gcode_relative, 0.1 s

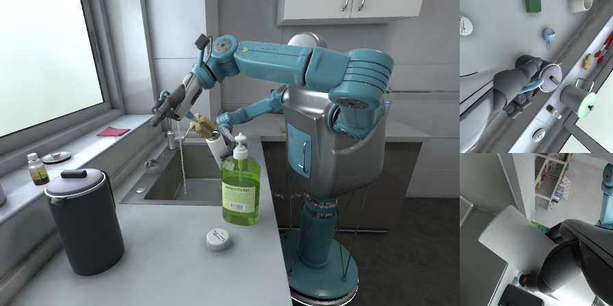R 489 -41 310, 71 55 -44, -60 80 3, 43, tips 15 19 124, 22 77 125, 4 78 124. L 705 272 597, 98 -19 1, -7 -32 95, 0, tips 65 -96 79, 23 -44 60, 5 -43 55. Base. Camera 624 828 695, -19 -90 -39, -98 22 -1

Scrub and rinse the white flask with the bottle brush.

T1 G91 G1 X0.0 Y0.0 Z0.0 A0.0 B0.0 C0.0 S28.0
